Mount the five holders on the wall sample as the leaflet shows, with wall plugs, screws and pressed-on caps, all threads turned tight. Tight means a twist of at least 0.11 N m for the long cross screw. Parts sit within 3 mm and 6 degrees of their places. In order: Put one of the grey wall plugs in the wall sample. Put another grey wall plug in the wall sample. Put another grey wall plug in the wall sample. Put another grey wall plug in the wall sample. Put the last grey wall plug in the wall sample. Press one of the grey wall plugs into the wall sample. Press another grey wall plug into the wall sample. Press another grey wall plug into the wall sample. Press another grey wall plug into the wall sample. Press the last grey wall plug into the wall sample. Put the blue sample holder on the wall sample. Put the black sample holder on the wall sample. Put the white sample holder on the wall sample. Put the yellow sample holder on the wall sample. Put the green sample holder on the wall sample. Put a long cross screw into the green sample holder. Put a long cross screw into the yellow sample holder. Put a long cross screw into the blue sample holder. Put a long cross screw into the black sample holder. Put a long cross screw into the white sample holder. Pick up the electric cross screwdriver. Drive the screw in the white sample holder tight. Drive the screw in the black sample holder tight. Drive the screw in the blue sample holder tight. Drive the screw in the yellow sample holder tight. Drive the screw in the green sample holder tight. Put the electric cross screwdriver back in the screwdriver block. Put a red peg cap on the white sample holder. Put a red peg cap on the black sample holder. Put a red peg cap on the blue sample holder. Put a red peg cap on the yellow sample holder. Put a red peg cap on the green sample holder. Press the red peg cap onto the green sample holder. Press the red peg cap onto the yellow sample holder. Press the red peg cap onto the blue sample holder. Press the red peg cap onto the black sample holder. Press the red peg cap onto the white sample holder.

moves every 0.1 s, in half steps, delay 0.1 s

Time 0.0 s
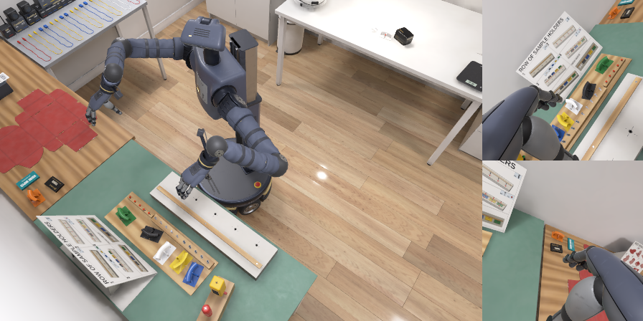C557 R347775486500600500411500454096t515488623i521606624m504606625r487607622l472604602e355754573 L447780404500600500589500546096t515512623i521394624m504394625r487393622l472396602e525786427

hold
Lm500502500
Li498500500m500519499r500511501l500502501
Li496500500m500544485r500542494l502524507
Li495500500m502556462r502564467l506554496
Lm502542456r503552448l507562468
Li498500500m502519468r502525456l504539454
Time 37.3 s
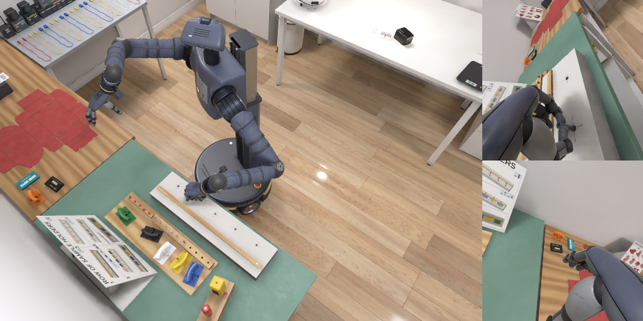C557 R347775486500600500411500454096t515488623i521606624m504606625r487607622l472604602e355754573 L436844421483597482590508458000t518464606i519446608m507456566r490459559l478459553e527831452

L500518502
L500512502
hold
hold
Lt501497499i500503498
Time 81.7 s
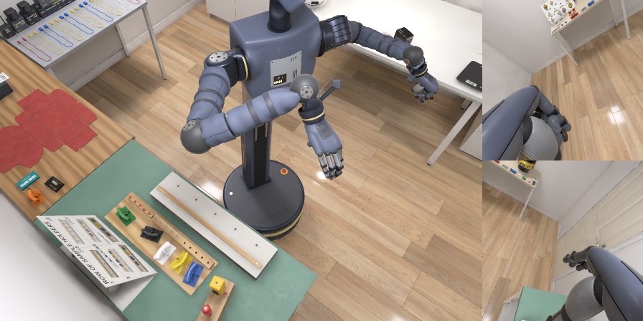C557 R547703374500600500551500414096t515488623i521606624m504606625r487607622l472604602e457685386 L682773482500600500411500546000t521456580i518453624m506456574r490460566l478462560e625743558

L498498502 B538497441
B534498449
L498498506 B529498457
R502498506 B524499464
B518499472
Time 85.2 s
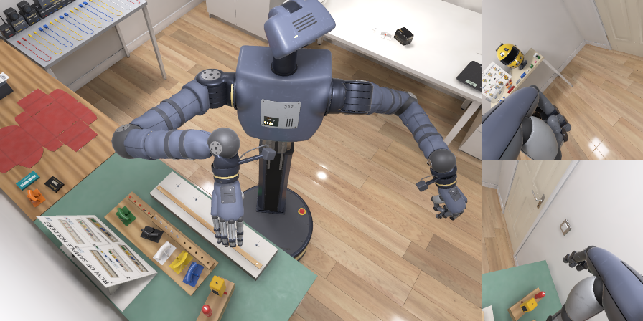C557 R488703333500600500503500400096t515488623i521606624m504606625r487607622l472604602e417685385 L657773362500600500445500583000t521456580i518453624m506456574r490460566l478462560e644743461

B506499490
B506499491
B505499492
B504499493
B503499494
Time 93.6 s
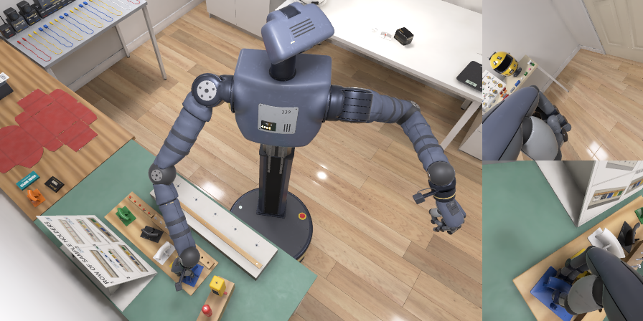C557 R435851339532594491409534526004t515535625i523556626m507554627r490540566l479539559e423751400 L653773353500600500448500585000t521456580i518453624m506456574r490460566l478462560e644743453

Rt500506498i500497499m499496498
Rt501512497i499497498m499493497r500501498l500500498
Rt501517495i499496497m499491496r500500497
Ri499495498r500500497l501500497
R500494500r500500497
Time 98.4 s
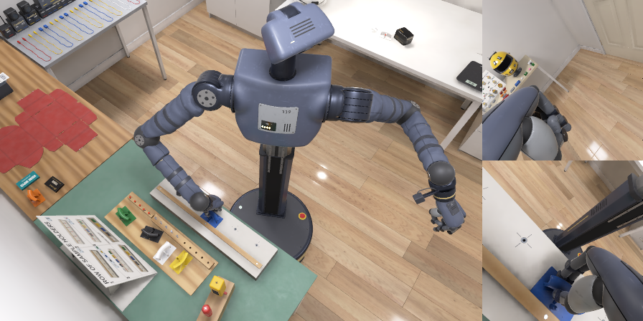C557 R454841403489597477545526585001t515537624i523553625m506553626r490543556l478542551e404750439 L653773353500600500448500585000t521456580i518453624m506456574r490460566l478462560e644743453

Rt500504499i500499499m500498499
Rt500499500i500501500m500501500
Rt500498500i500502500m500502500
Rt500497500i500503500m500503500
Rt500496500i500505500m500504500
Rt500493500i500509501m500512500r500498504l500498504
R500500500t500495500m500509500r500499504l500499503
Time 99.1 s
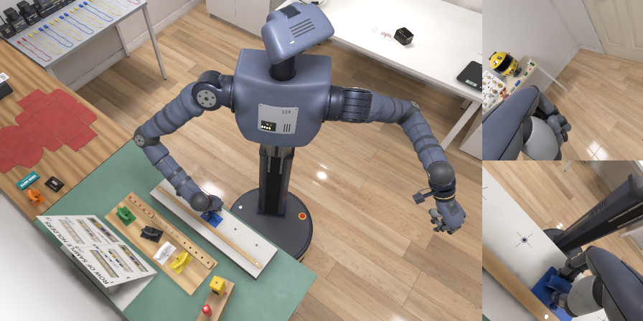C557 R454841403489597477545526586012t515532625i523559625m506559626r490543556l478541552e404750439 L653773353500600500448500585000t521456580i518453624m506456574r490460566l478462560e644743453

Rr500498507l501498506
Ri501502500
Rr500500504l500500503
Rm500500499r500500502l500500502
R500498500r500500502l500500502
R502488502
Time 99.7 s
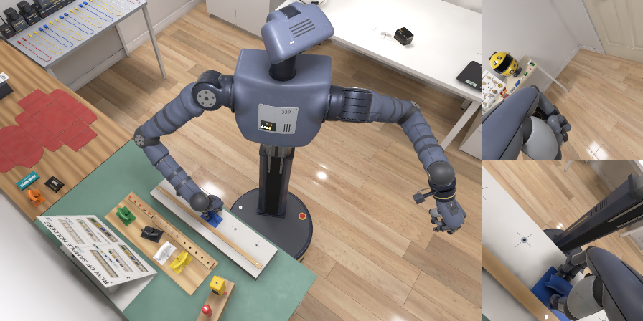C557 R454841403489597477545526586021t515529624i524564625m506565625r490541564l478539558e404750439 L653773353500600500448500585000t521456580i518453624m506456574r490460566l478462560e644743453

R502476506
R504466508r500500501
R506462510
R506470508
R502480504
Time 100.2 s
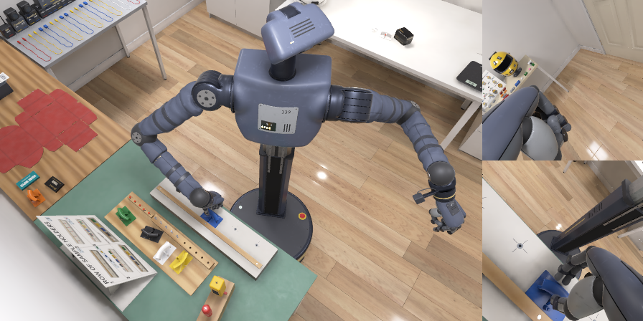C557 R455833405489597477545526585021t515529624i524564625m506565625r490541566l478539559e401746441 L653773353500600500448500585000t521456580i518453624m506456574r490460566l478462560e644743453

R502490502
hold
R500500500
hold
R498494500498496500500
R488464498498478500500
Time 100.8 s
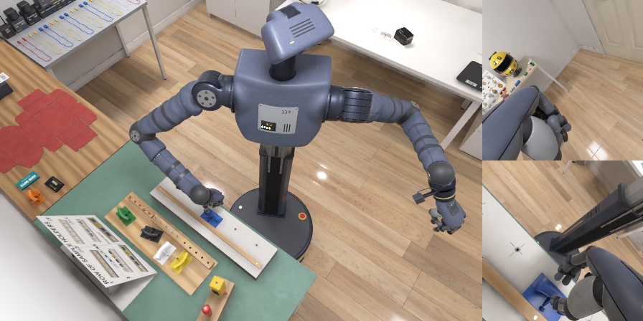C557 R455831405489596476544526586021t515529624i524564625m506565625r490541566l478539559e401746441 L653773353500600500448500585000t521456580i518453624m506456574r490460566l478462560e644743453

R476434495500458500500
R462430491500444498500
R450438489500436496500
R444450485500434496500
R442462483500436496500
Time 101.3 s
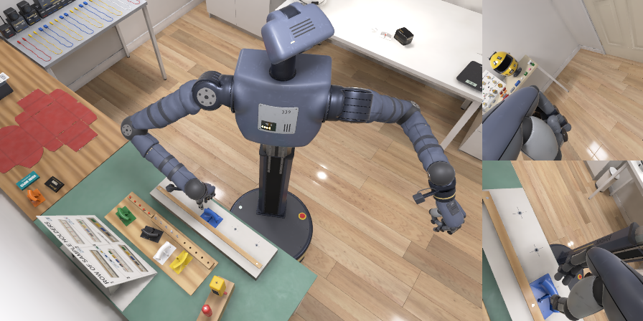C557 R446816403503596473502527596021t515529624i524564625m506565625r490541566l478539559e394734440 L653773353500600500448500585000t521456580i518453624m506456574r490460566l478462560e644743453

R443474479500436494500
R445482473498434494500
R447488469496434494500
R451496467496436494500
R453502465496436496500
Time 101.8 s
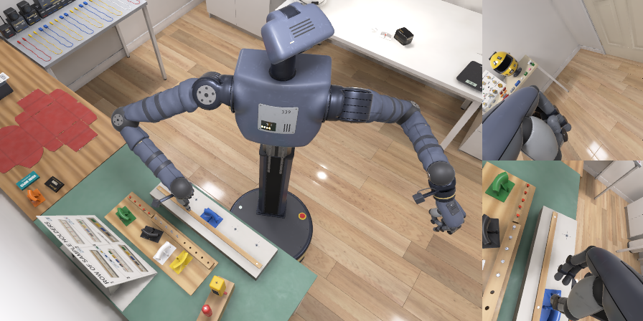C557 R431810395526595481442530576021t515529624i524564625m506565625r490541566l478539559e391725441 L653773353500600500448500585000t521456580i518453624m506456574r490460566l478462560e644743453

R455506465496434496500
R455508465494434496500
R457510465494436496500
R459510463494436496500
R459512463494436496500
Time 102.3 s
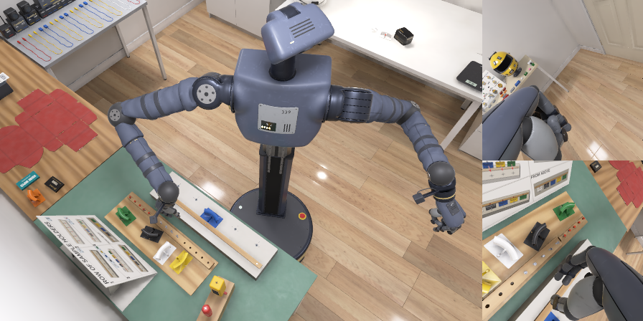C557 R420812386536593495412536533021t515529624i524564625m506565625r490541566l478539559e389722442 L653773353500600500448500585000t521456580i518453624m506456574r490460566l478462560e644743453

R461512463494436498500
R461514465494434498500
R459516467492434498500
R457518469492436500500
R457522473494436500500
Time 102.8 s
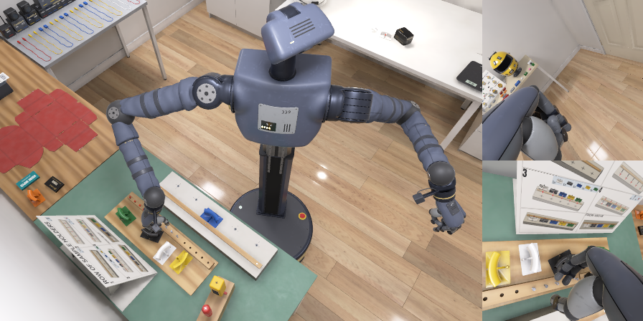C557 R409816377536592513412539474021t515529624i524564625m506565625r490541566l478539559e389720442 L653773353500600500448500585000t521456580i518453624m506456574r490460566l478462560e644743453

R457528479496436500500
R456536489496436502500
R458544501494436502500
R462554513496434502500
R467562521496436504500
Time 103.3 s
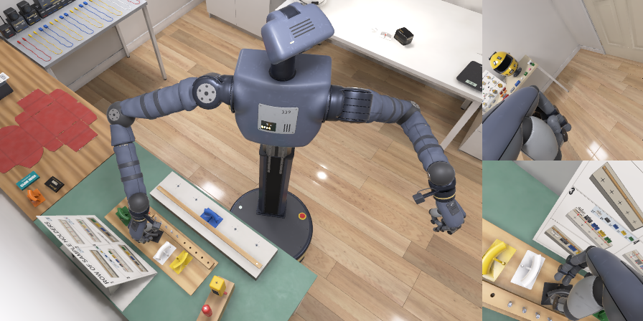C557 R396826374523593528444536426021t515529624i524564625m506565625r490541566l478539559e390722441 L653773353500600500448500585000t521456580i518453624m506456574r490460566l478462560e644743453

R477568525498440502500e506520484
R487570528500448502500
R494544514498470502500
R500516506
R500500502
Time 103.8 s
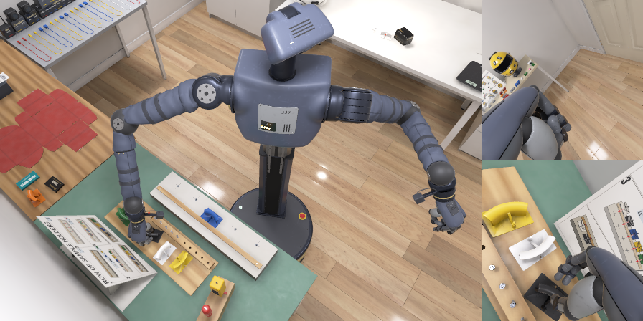C557 R391841380508594534479535408021t515529624i524564625m506565625r490541566l478539559e391727438 L653773353500600500448500585000t521456580i518453624m506456574r490460566l478462560e644743453

hold
hold
R500500500500498500500
R500510502
R500526506500502500500
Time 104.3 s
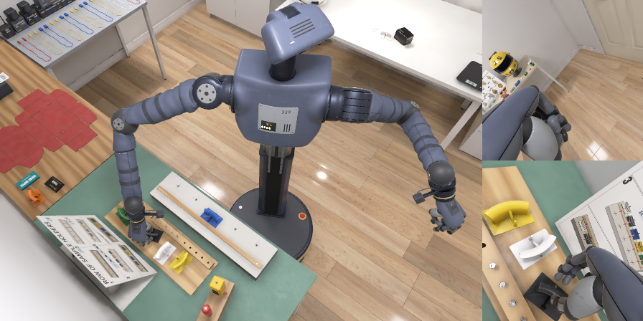C557 R391842380507594534480534408021t515529624i524564625m506565625r490541566l478539559e391727438 L653773353500600500448500585000t521456580i518453624m506456574r490460566l478462560e644743453

R502536510
R502532510
R502526508
R500522506
R500518506
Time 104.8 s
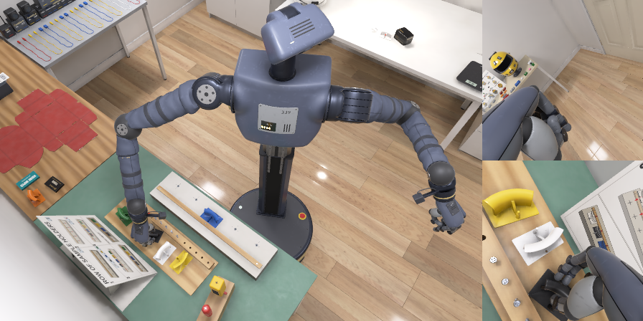C557 R392849382508594534479534408021t515529624i524564625m506565625r490541566l478539559e394733437 L653773353500600500448500585000t521456580i518453624m506456574r490460566l478462560e644743453

hold
hold
hold
Rt500506500i500495500m500496500
hold
Ri500494500m500496500
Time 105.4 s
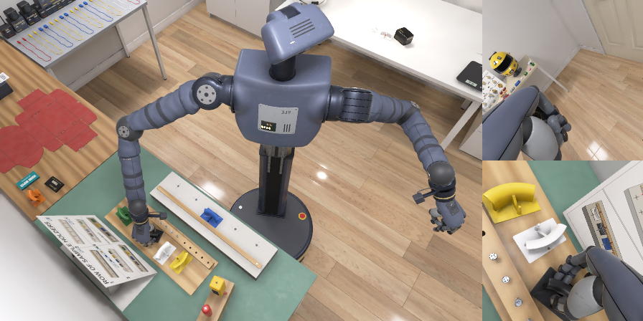C557 R392851383508594534479534408016t515531625i524562626m506563625r490541566l478539559e394733436 L653773353500600500448500585000t521456580i518453624m506456574r490460566l478462560e644743453

Rt500505500i500494500m500496500
Rt500505500i500494500m500496500
Rt500505500i500494500m500496500
Rt500499499i500494499m500495500
Ri499499499m500495500
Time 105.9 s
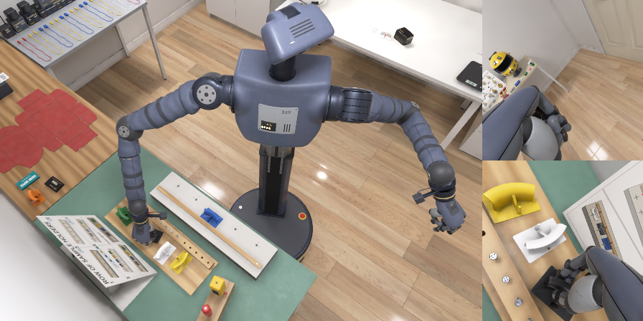C557 R392851383508594533479534408004t515537625i525555626m506557625r490541566l478539559e394733436 L653773353500600500448500585000t521456580i518453624m506456574r490460566l478462560e644743453

Rt500499499m500495500
Rt501503500i499499500m500501500
Rt501509498i499496499m500499499r500500499l501500499
Rt501514496i499493498m500497498r500500497l501500497
Rt501515495i498492497m499494497
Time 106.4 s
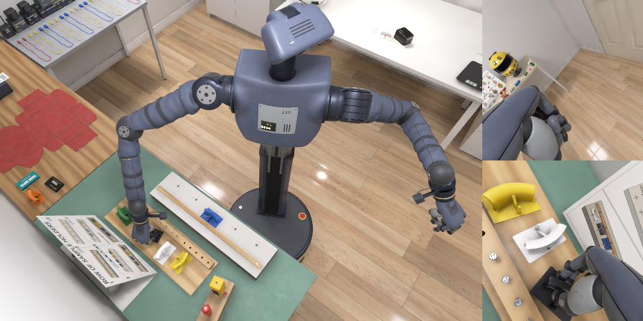C557 R392851383508594533479534408002t515536624i524552625m506554625r490541565l479539558e394733436 L653773353500600500448500585000t521456580i518453624m506456574r490460566l478462560e644743453

Rr500500497
R500498500i498492497r500500497l500500498
R500492500l501500498
R500484500r500500497l501501498
R500476500r500500497l500501498
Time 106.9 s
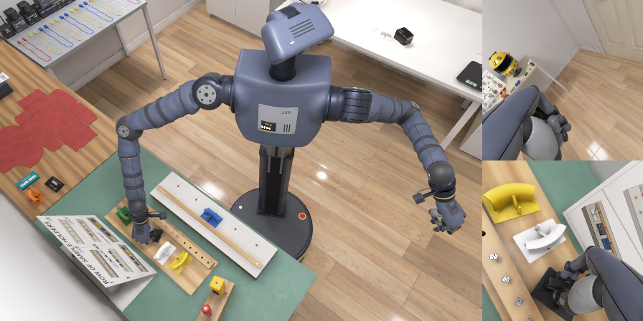C557 R392849383508594533479534408001t514537624i524552625m506554625r490541561l479540555e393732437 L653773353500600500448500585000t521456580i518453624m506456574r490460566l478462560e644743453

R502472500
R500470500r500501497l500500498
R500476498
R500488500l500501498
hold
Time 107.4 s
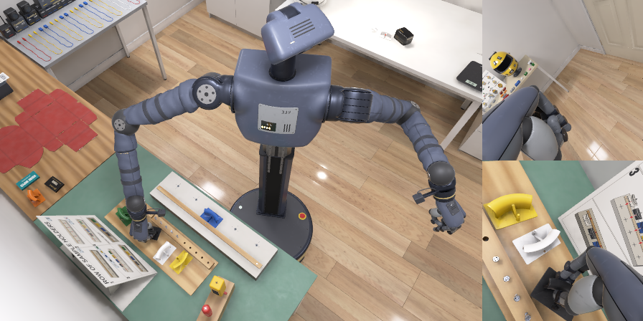C557 R392843383508594533479534408001t514537624i524551625m506554625r490541557l479540552e391728440 L653773353500600500448500585000t521456580i518453624m506456574r490460566l478462560e644743453

R500500500r499501499
hold
R506484500500506500500
R516454500500518500500
R530440501500536500500
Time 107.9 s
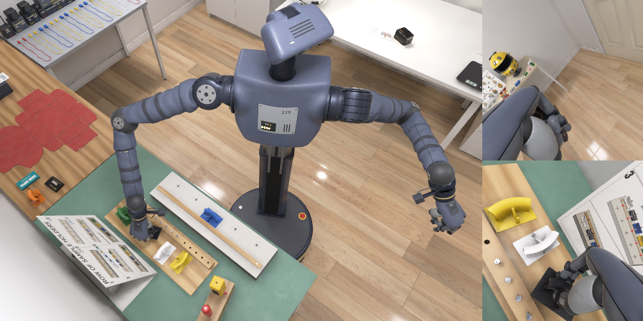C557 R393838383510594533473534410001t514537624i524551625m506554625r490542556l478541551e390725442 L653773353500600500448500585000t521456580i518453624m506456574r490460566l478462560e644743453

R548446501500552500500
R556460499500562500500
R556472497500568500500
R554482499500568500500
R552488499500566500500
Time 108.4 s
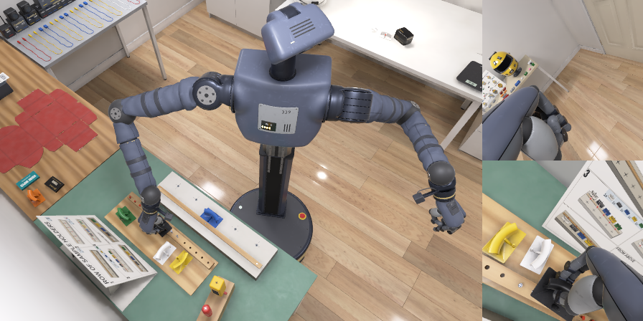C557 R408828382525594522428533439001t514537624i524551625m506554625r490542556l478541551e390723445 L653773353500600500448500585000t521456580i518453624m506456574r490460566l478462560e644743453

R550490501502566500500
R548490501502568500500
R550492501500568500500
R548494503500566502500
R548496501502566502500
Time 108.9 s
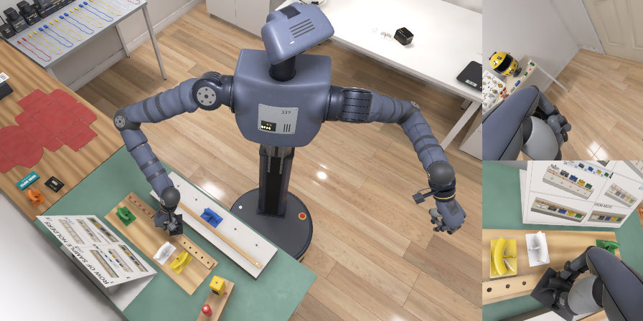C557 R422825382533594502406533494001t514537624i524551625m506554625r490542556l478541551e393731441 L653773353500600500448500585000t521456580i518453624m506456574r490460566l478462560e644743453

R548498501502566500500
R546496501500566500500
R546496501500566500500e521532477
R548498501502566500500
R548498501502566500500
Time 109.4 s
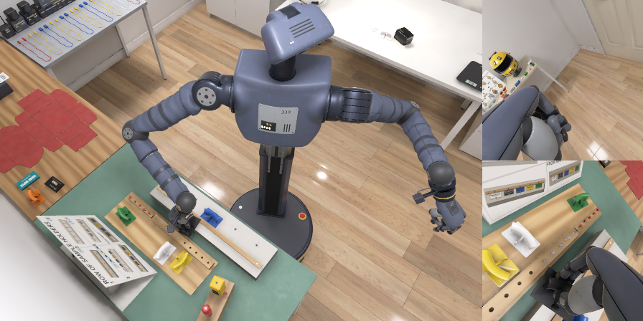C557 R435825382527595483420532551001t514537624i523551625m506554625r490542556l478541551e399741435 L653773353500600500448500585000t521456580i518453624m506456574r490460566l478462560e644743453

R548500501502566500500
R548500501500566500500
R550500501500566500500
R552500499502566500500
R552502499502566498500
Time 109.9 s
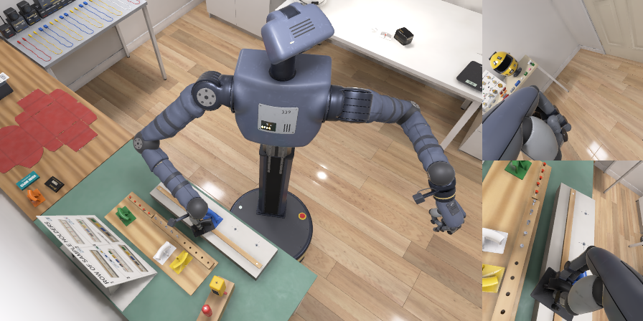C557 R450825381511595471472531591001t514537624i523551625m506554625r490542556l478541551e407752432 L653773353500600500448500585000t521456580i518453624m506456574r490460566l478462560e644743453

R554504499500566498500
R556506499500566500500
R560510499502564500500
R562516498500564500500
R566524500500566498500
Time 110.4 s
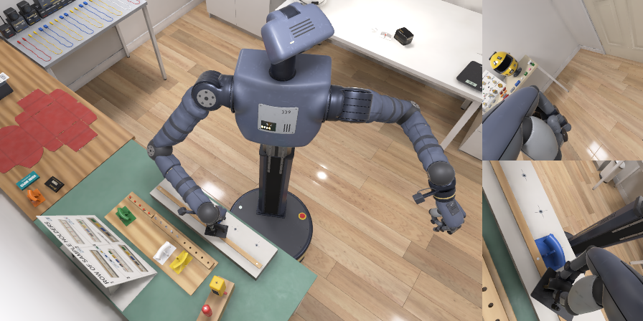C557 R464827381493595470525531592001t514537624i523551625m506554625r490542556l478541551e417762432 L653773353500600500448500585000t521456580i518453624m506456574r490460566l478462560e644743453

R564536506500560498500
R554552511500544500500
R536546513500526500500t503514495i498492497m500495498r500501499e535526521
R516522508498512500500
hold
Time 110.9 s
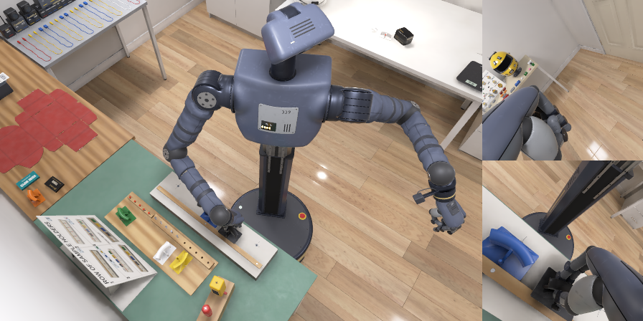C557 R475837383483595475556530577001t514537624i524551625m506554625r490543556l478541551e428770436 L653773353500600500448500585000t521456580i518453624m506456574r490460566l478462560e644743453

hold
hold
hold
R508506508502500498500
R512512514504500496500
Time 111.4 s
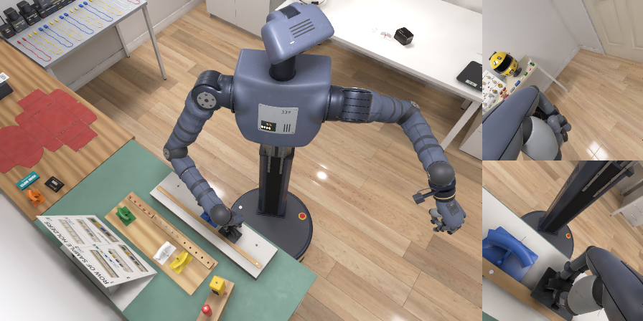C557 R476838384484595475557530577001t514537624i524551625m506554625r490543556l478541551e428770437 L653773353500600500448500585000t521456580i518453624m506456574r490460566l478462560e644743453

R508514510
R502512502
R498508496
R494504492
R494504494
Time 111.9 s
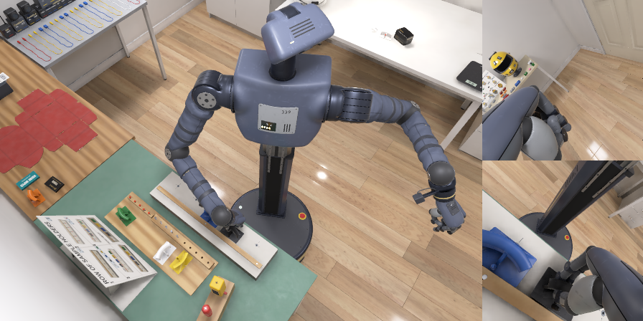C557 R476841385485596476557528577001t514537624i524551625m506554625r490543556l478541551e429771437 L653773353500600500448500585000t521456580i518453624m506456574r490460566l478462560e644743453

R498504498
hold
R498502498
Ri498491496
hold
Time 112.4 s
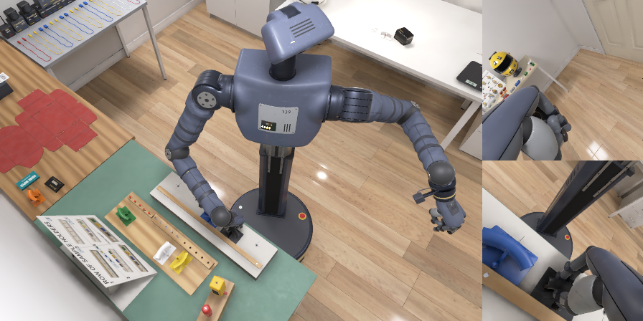C557 R476841384485596476557528577001t514537624i524551625m506554625r490543556l478541551e429771436 L653773353500600500448500585000t521456580i518453624m506456574r490460566l478462560e644743453

Rt502510497i498493497m500496498
Rt501503499i499498499m500499499
Rt500499500i499501500m500501500
Rt500498500i500502500m500502500
Rt500497500i500503500m500503500
Rt500496500i500504500m500504500
Rt500493500i500513500m500510500r500498504l500500503
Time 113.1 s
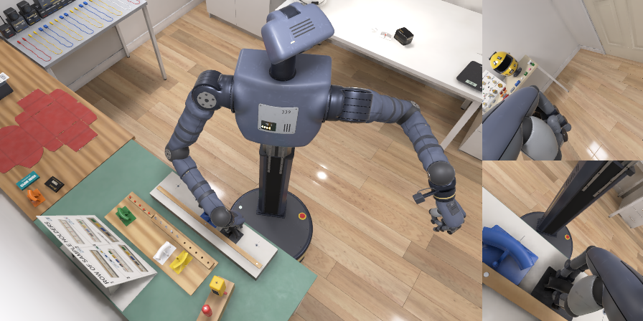C557 R476841384485596476557528577008t514534624i524555625m506557625r490543556l478541551e429771436 L653773353500600500448500585000t521456580i518453624m506456574r490460566l478462560e644743453

Rt501495500i500511500m500508500r500499503l500499503
Ri500507500m500505500r500498507l501498506
Rr500499504l500499504
R500498502l500500503
R502490504r500500502l500500502
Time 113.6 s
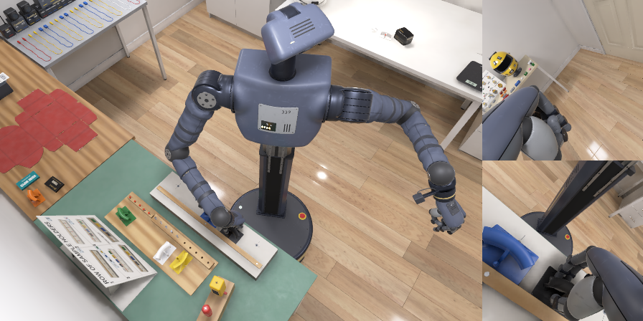C557 R476841384485596476557528577021t515529624i524565625m506565625r490540562l478540557e429771436 L653773353500600500448500585000t521456580i518453624m506456574r490460566l478462560e644743453

R504478506r500500502
R506466508r500500502
R506462510r500500502l501500501
R504468508r500500502
R502480506
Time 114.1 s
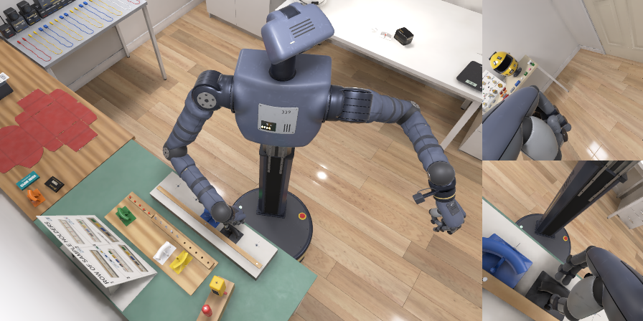C557 R477832386485596476557528577021t515528624i524565625m506565625r490540566l479540559e427769438 L653773353500600500448500585000t521456580i518453624m506456574r490460566l478462560e644743453

R502490502
hold
hold
hold
R490472500500496500500
R474446495500488500500
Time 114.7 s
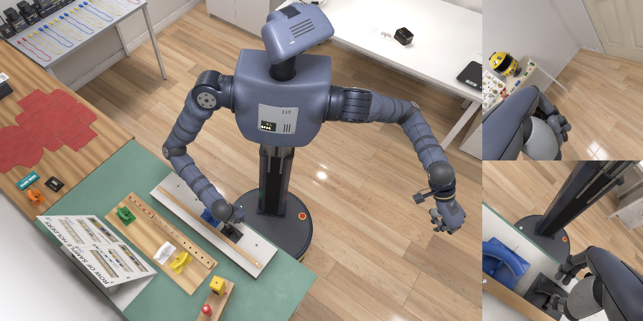C557 R477829387485596476556528578021t515528624i524565625m506565625r490540566l479540559e425769437 L653773353500600500448500585000t521456580i518453624m506456574r490460566l478462560e644743453

R442446489500474500500
R414460484500462502500
R394478481498448502500
R384492479498438502500
R384502479498436502500
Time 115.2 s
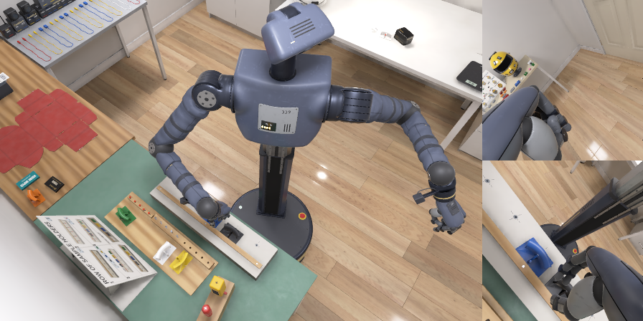C557 R457820383494595471526530592021t515528624i524565625m506565625r490540566l479540559e410756435 L653773353500600500448500585000t521456580i518453624m506456574r490460566l478462560e644743453

R390508479498434502500
R392514479498434502500
R392516479496434502500
R390522479496434500500
R388532479498434500500
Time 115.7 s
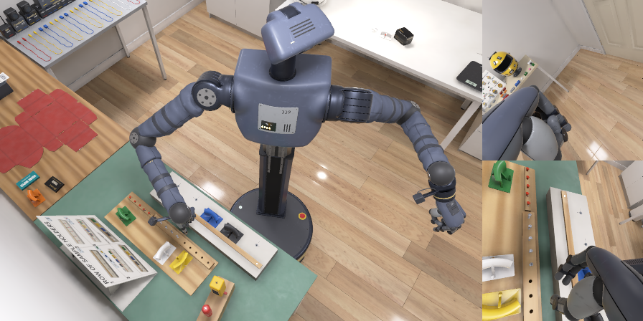C557 R424824376514595471462533586021t515528624i524565625m506565625r490540566l479540559e400743436 L653773353500600500448500585000t521456580i518453624m506456574r490460566l478462560e644743453

R395544477498442500500
R410556480498452500500
R444562483498466500500
R476558485498482500500
R496540490498492500500
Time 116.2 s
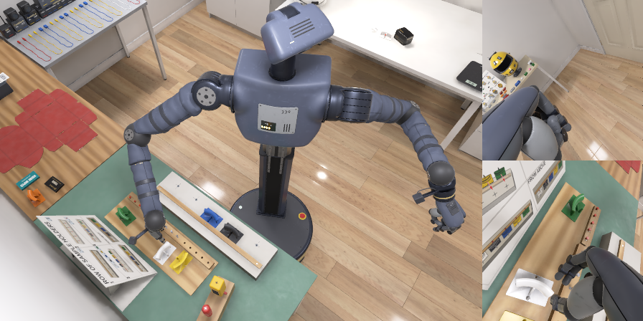C557 R404837371525594477432534565021t515528624i524565625m506565625r490540566l479540559e400744433 L653773353500600500448500585000t521456580i518453624m506456574r490460566l478462560e644743453

R502516496
R502504500
hold
hold
R500500500
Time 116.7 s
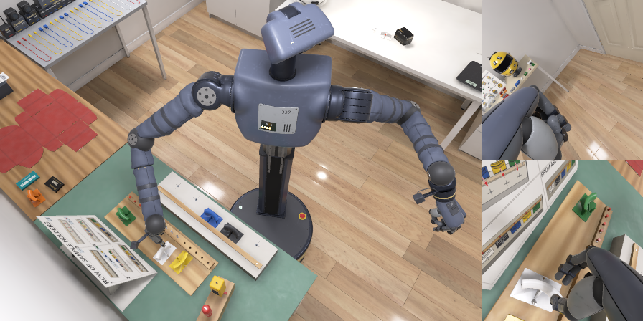C557 R404841371525594477431535564021t515528624i524565625m506565625r490540566l479540559e401745433 L653773353500600500448500585000t521456580i518453624m506456574r490460566l478462560e644743453

R500502498
R504518496
R508534494
R508534494
R506528494
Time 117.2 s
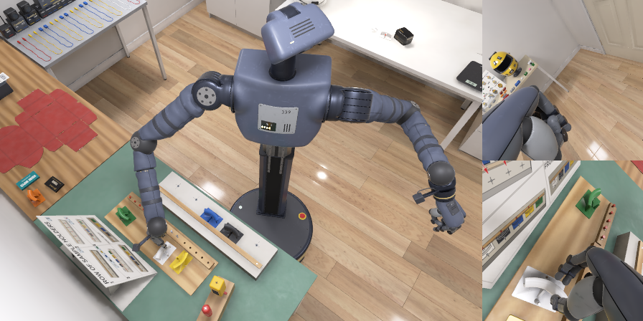C557 R406847369526594477431535564021t515528624i524565625m506565625r490540566l479540559e404748430 L653773353500600500448500585000t521456580i518453624m506456574r490460566l478462560e644743453

R504524496500500502500
R504520496
R502512498
hold
hold
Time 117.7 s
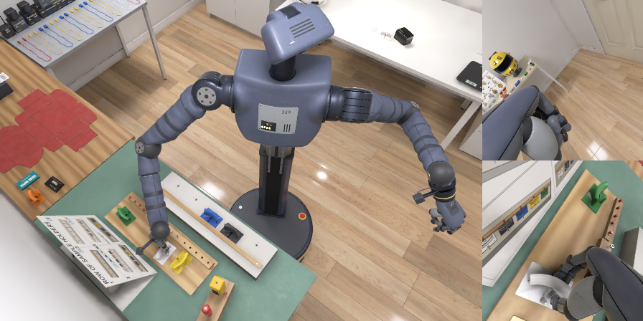C557 R406851369525594477431534564021t515528624i524565625m506565625r490540566l479540559e407751429 L653773353500600500448500585000t521456580i518453624m506456574r490460566l478462560e644743453

hold
R500500500t500504500i500495500m500496500
hold
Rt500504500i500495500m500495500
Rt500504500i500495500m500495500
Ri500495500m500495500
Rt500504500i500495500m500495500
